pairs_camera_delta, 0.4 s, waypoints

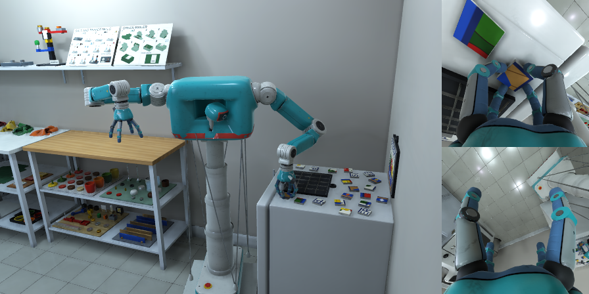R -432 -53 1569, 4 95 31, 99 0 -15, 126, tips 0 -73 123, 72 0 123, 0 72 123, -72 0 123. L 311 226 1646, 4 95 30, -57 27 -77, 42, tips 0 27 124, 28 0 123, 0 -28 124, -28 0 124. Base. Camera 756, -4 -95 -31

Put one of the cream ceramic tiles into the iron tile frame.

R: position x=+0 y=+0 z=+0 index index_x=+0 index_y=+0 index_z=+0 ring ring_x=+0 ring_y=+0 ring_z=+0 | L: position x=+1 y=-16 z=-2 rotation rx=+0.0 ry=-0.5 rz=-0.1 grip=-17 thumb thumb_x=+0 thumb_y=-13 thumb_z=-5 index index_x=-17 index_y=+0 index_z=-7 middle middle_x=+0 middle_y=+18 middle_z=-7 ring ring_x=+18 ring_y=+0 ring_z=-7 | base forward=+0 left=+0 turn_left=+0.0
